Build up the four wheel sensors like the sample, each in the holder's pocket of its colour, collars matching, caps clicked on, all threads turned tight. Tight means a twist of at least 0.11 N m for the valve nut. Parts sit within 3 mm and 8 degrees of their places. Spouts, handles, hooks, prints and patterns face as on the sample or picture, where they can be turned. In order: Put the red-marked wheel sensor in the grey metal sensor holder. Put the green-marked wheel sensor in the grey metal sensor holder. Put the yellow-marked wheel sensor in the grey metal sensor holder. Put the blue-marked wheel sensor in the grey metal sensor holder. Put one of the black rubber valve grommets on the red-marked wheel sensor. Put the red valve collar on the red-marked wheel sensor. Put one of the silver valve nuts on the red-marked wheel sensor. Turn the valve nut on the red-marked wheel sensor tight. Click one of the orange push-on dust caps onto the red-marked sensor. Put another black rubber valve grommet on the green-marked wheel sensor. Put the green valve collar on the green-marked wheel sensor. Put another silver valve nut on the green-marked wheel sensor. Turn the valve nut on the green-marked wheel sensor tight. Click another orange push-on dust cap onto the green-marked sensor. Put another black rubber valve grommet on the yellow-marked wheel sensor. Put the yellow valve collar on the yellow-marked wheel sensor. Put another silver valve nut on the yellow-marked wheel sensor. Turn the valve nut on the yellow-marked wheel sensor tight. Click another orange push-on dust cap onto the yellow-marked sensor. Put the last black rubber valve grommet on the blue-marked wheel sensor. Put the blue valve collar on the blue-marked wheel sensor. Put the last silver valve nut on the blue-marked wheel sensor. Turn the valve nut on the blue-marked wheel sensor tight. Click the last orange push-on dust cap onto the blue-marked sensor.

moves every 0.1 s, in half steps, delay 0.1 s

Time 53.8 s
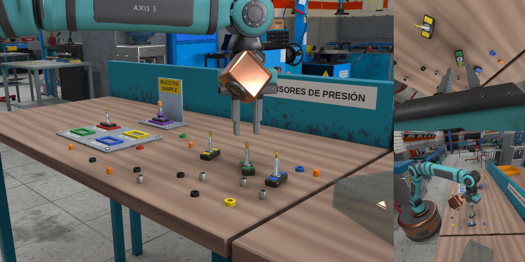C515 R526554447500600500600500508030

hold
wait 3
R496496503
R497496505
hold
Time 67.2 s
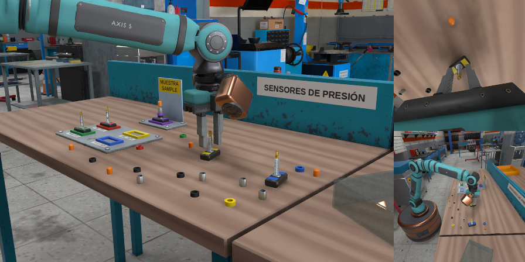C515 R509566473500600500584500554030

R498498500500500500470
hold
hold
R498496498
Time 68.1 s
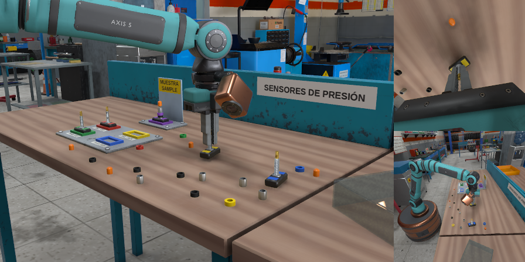C515 R508566473500600500584500554007

R457466538500472500500
R449474548500462500500
R442482555500456500500
R440490557500454500500
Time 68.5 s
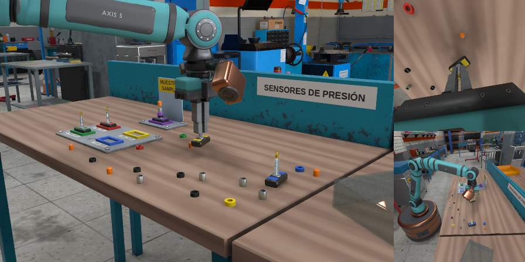C515 R503560478500600500578500563007

R439492558502454500500
R438494556502454500500
R438494556502454500500
R438492556500454500500
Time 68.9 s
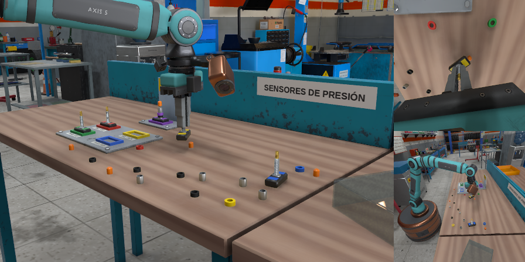C515 R491558489500600500554500584007

R438494556500454500500
R440494555500454500500
R438494556500454500500
R438494556502454500500
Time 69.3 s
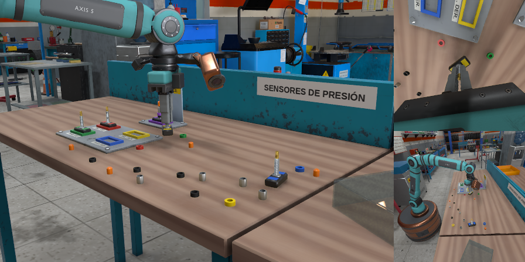C515 R481558499500600500528500596007

R438494556502454500500
R440494553502454500500
R442494553500454500500
R445496550500458500500
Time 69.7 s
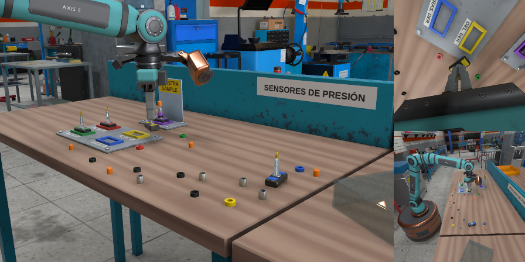C515 R470557509500600500499500600007

R454500542500464502500
R460504535500470502500
R472506524502478502500
R479508517502484500500
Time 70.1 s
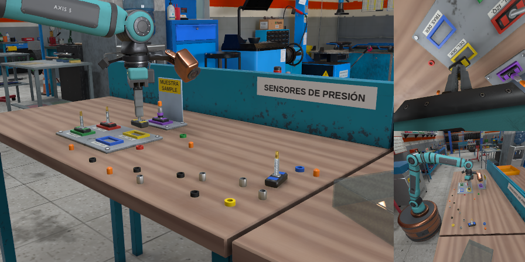C515 R461558517500600500476500597007

R488508509502490500500
R493508504
R496506501
hold
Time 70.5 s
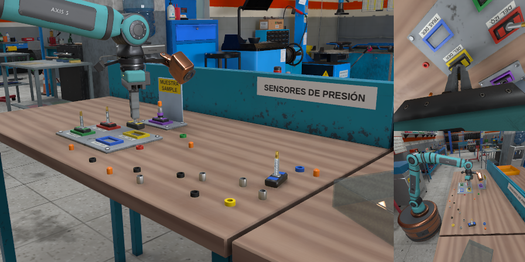C515 R458560519500600500468500595007

hold
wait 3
R499498496
R501498494
hold
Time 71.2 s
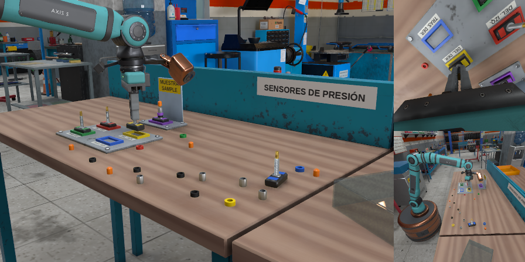C515 R458560520500600500468500595007

hold
hold
R498502500
R500508500500498500500
R500514500
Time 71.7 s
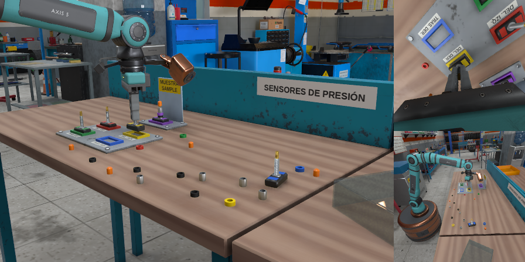C515 R458560519500600500468500595007

R500516498
R498516498
R498512498
hold
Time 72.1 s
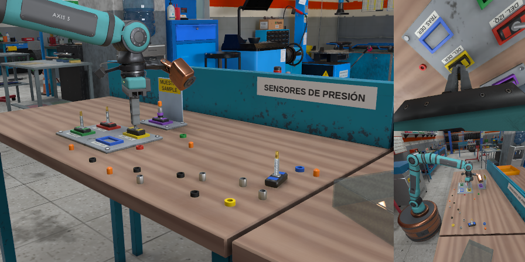C515 R458564519500600500467500595007

hold
hold
R500498498500500500523
hold
hold
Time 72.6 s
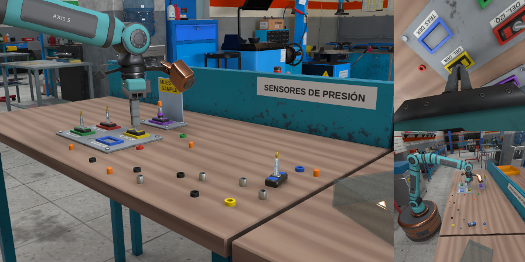C515 R458565520500600500467500595007

hold
R499494496
R499484496
R500470498
R498440498
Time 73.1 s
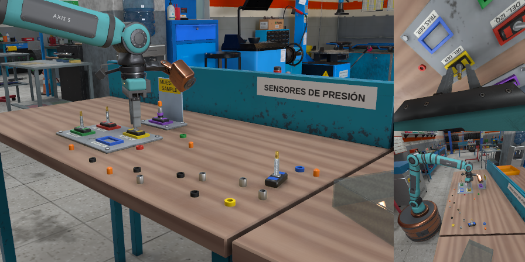C515 R459564519500600500467500595030

R501414496500502500500
R512398481500504500500
R531398461500506500500
R554416436500506500500
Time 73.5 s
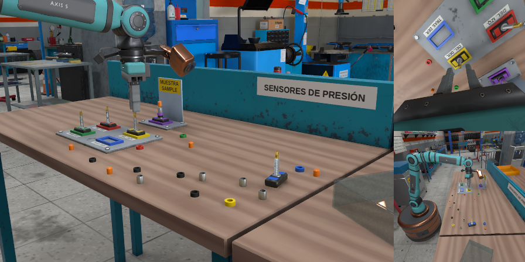C515 R459554519500600500468500595030

R571438418500506500500
R584462403500506500500
R587478398500506500500
R589490396500506498500
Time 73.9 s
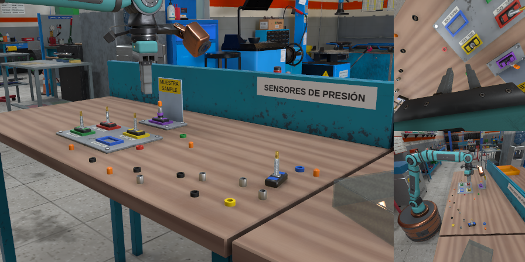C515 R471540506499600500472500596030

R589498398500506498500
R589502396500506498500
R589506398498506500500
R589508396498506500500
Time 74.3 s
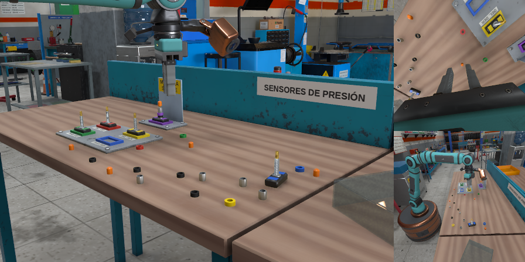C515 R487539488500600501476499597030

R587508398500508500500
R587510398500508498500
R587508398500506498500
R589510398498506498500
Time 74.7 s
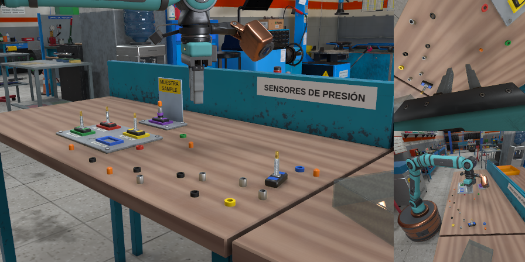C515 R503541471499600501480499598030

R589510398500506500500
R589510398500506500500
R587510398500506500500
R582514403498506498500
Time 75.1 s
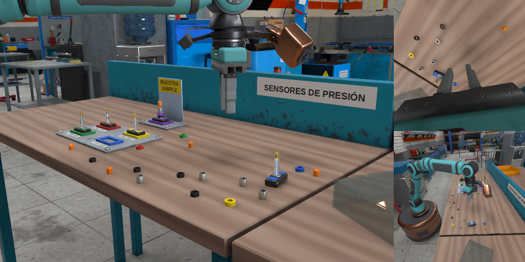C515 R520543453499600501483499599030

R577520410498506498500
R564528425
R549532443500504500500
R531534461500504500500
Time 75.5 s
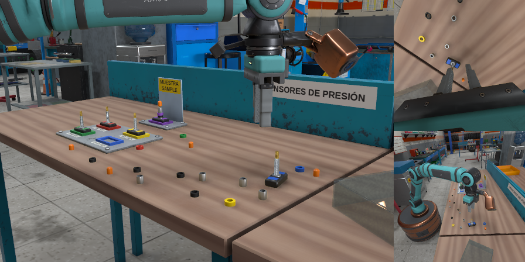C515 R533546438500600500487500599030

R520530477
R508524488
R503518495
hold
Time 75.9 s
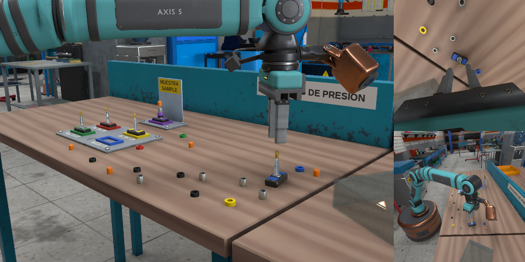C515 R539552431500600500489500599030

R498502500
hold
hold
hold
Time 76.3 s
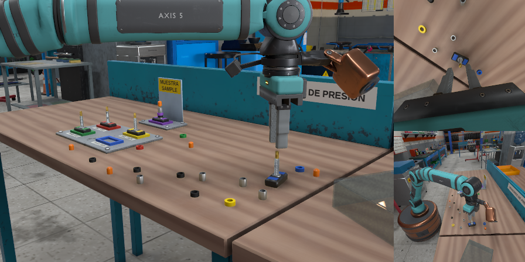C515 R539554431500600500489500599030

hold
hold
R495496505
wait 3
R498498500
hold
hold
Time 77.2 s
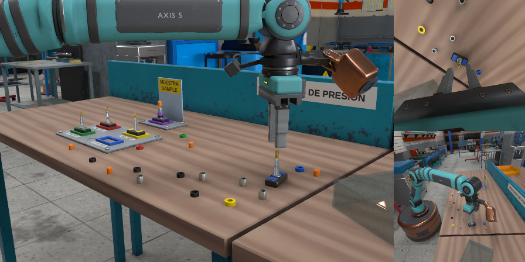C515 R539554431500600500489500599030

R498506502
R498518502
R498540502
R498556500
R498556500
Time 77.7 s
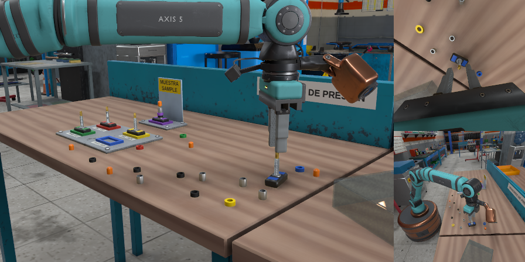C515 R539558431500600500489500599030

R498542500
R498522500
hold
hold
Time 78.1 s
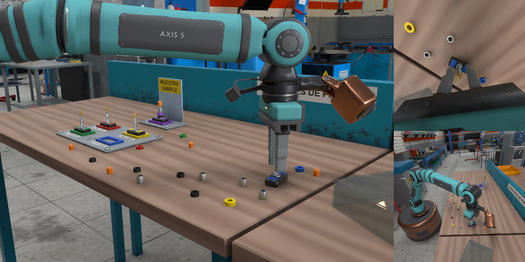C515 R539566431500600500489500599030

hold
R496496501500500500470
hold
hold
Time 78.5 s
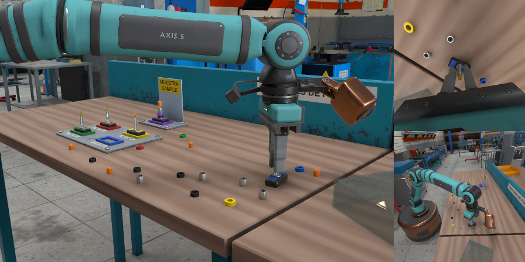C515 R539567431500600500489500599009

hold
R498496502
R496486503
R493474506
R475462519500494498500
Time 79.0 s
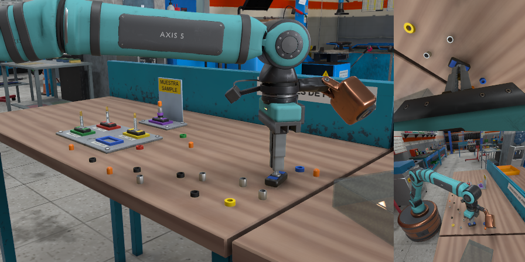C515 R539566431499600500489500599007

R452456536500484498500
R424462559500472498500
R407472573500464500500
R396484581500460500500
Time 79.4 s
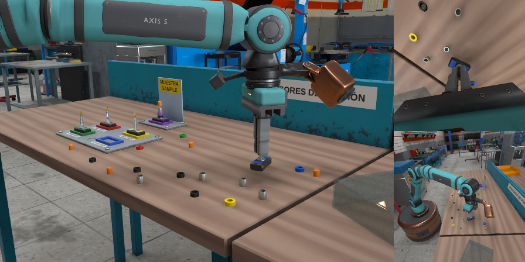C515 R530560438500600500478500597007

R394492581500458500500
R392494582500458500500
R392494582500458502500
R394494581500458502500
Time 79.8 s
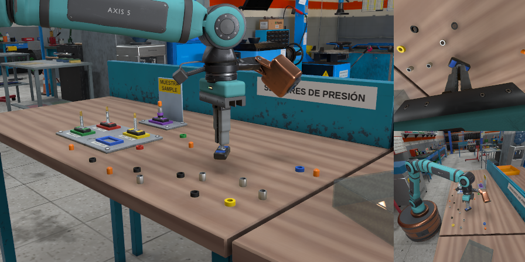C515 R512559452501600500453501588007

R394494581500458502500
R394494581502458500500
R392492582502458500500
R394492581502458500500
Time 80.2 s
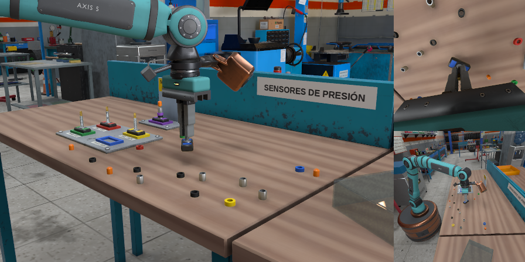C515 R493558466500600500432501573007

R394494581500458502500
R394496581500458502500
R394494581500458502500
R394494581502458500500
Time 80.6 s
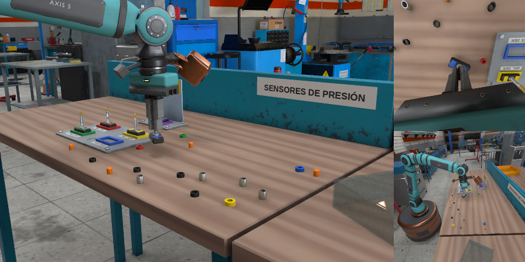C515 R474558481500600499415500553007

R394494581502458500500
R399494576500460502500
R406496571500462502500
R420496560500468502500
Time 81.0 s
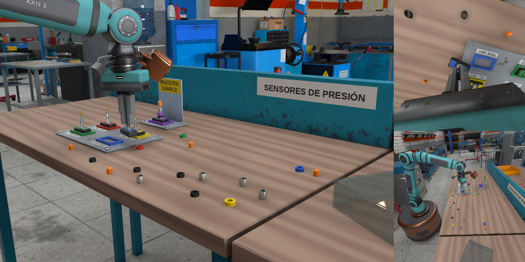C515 R456557495500600499404501530007

R433500549502474502500
R451504537502480502500
R465510526500486500500
R479512515500492500500
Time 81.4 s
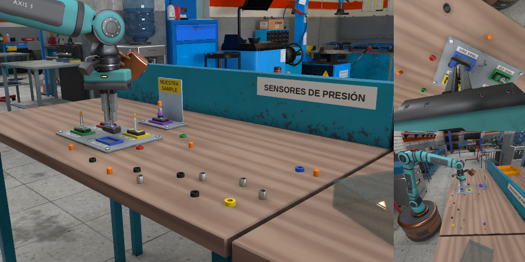C515 R445558503500600500401500514007

R489512506
hold
R498502500
hold
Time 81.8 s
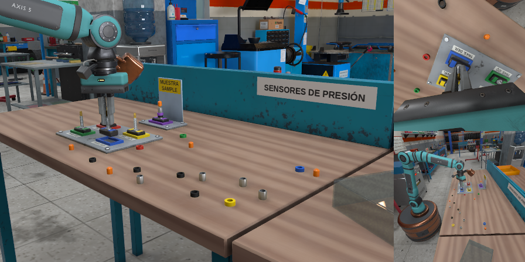C515 R443560505500600500401500511007

R498498498
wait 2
R500498498
hold
R501498496
R501498496
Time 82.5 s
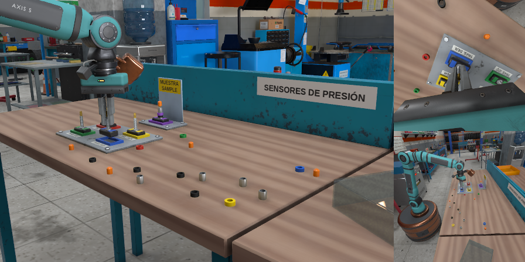C515 R443560505500600500401500512007

hold
hold
R500504498
R500510498
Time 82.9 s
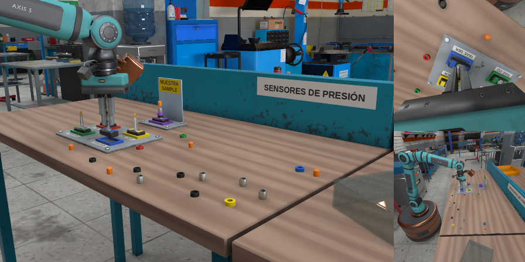C515 R443560505500600500401500512007

R500516498
R498516498
R498514498
R500512498
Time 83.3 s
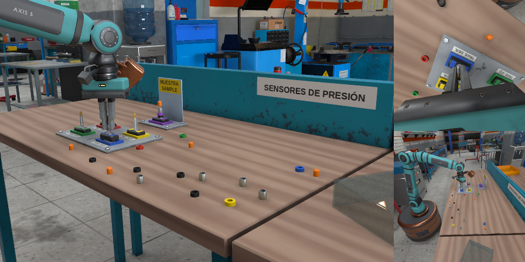C515 R443564505500600500401500512007

hold
R500502498
hold
hold
R498500498500500500521
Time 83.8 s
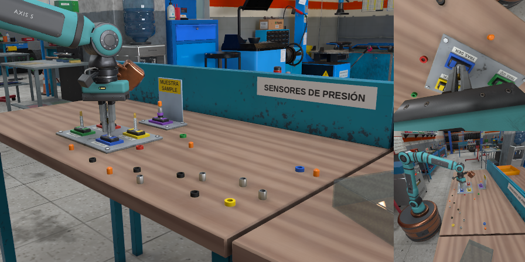C515 R443565505500600500401500511007

hold
hold
hold
R500490498
R500478498
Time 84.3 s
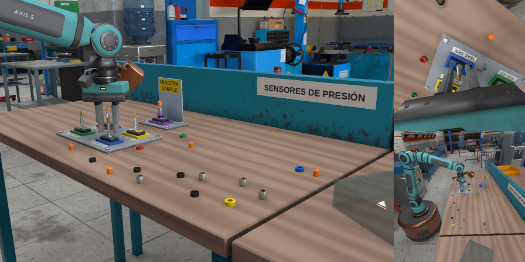C515 R443565505500600500401500512028

R499462494500502500500
R498446490500510500500
R496446470500520500500
R494464442500530500500
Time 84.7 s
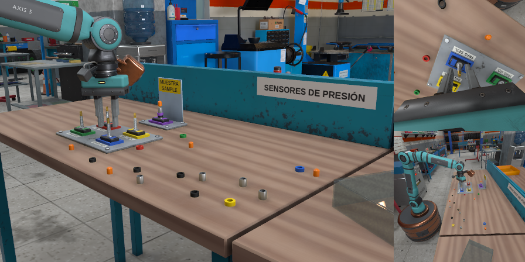C515 R443560504500600500401500513028

R491488416500538500500
R489508400500542500500
R489520396500544500500
R489526398500544500500
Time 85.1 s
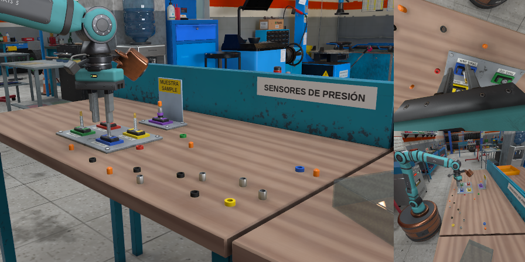C515 R442556492500600500406500534028

R491526410500540498500
R490524424500532498500
R492524444500524498500
R494522460498518500500
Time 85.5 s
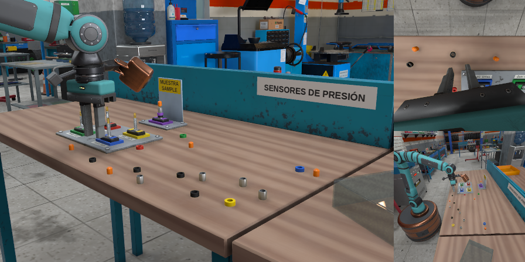C515 R441561477500600500416500554028

R497518476498512500500
R499514486500508500500
R498510492
R497506496
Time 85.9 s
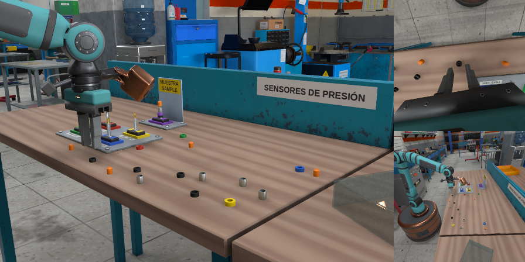C515 R440565470500600500423500563028

R498502498
hold
hold
hold
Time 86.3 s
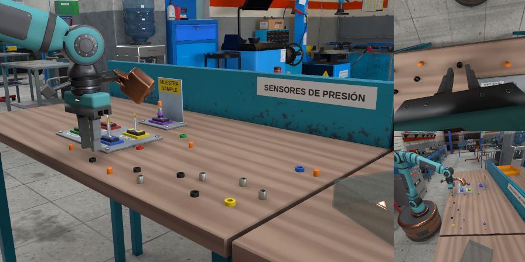C515 R440566470500600500423500564028

hold
hold
R498496500
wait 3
R498504500
R498512500
R498524500
R500528498
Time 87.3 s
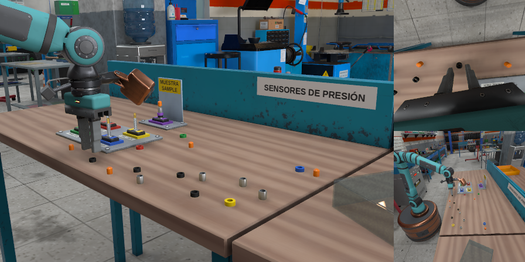C515 R440567470500600500423500564028

R500528498
R498522498
hold
hold
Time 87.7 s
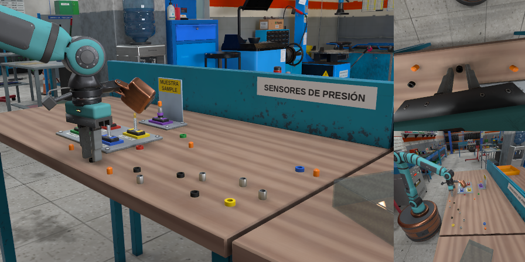C515 R440572470500600500423500564028

hold
R500498500
hold
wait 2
R498498498500500500497
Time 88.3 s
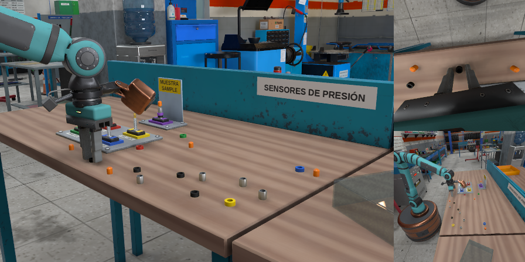C515 R440573470500600500423500564028

hold
R498498498500500500497
hold
R500498500500500500497
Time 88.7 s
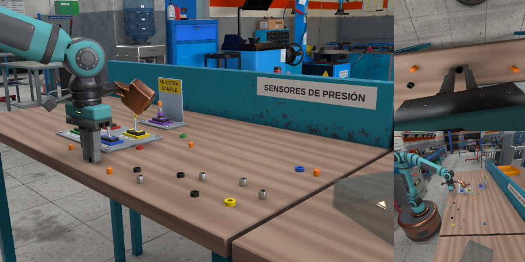C515 R440573470500600500423500564022

hold
R500498500500500500497
R498496498
R498496498500500500497
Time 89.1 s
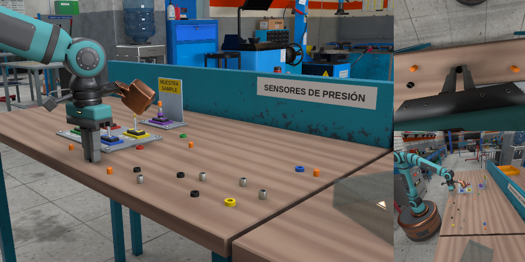C515 R440573470500600500423500564016

hold
R498498498500500500497
hold
hold
